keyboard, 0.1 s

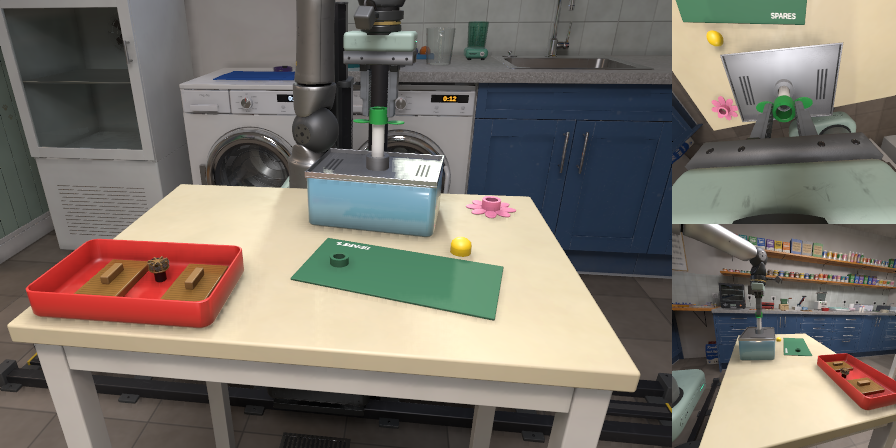R 70 164 829, 0 100 0, -96 0 27, 31. Camera 360, 0 41 91, 100 1 0

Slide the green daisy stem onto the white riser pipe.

> f6 x31
